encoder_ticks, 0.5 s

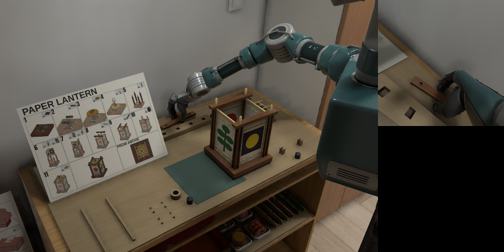R joints 83 39 -121 64 56 -37 77, 693 -301 24, 0 -1 -100, 93 -36 0, 34, tips 15 22 125, 23 71 126, 6 71 125, -10 40 66, -22 39 60. Torso joints 699. Base. Camera 50 780 881, 39 -71 -58, -88 -48 0
2992,2487,677,2779,2680,1624,2927,34,15,22,125,23,71,126,6,71,125,-10,40,66,-22,39,60,699,0,0,2048

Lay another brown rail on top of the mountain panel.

2990,2486,677,2776,2680,1625,2926,23,15,28,125,23,65,126,6,67,125,-10,40,66,-22,39,60,699,0,0,2048
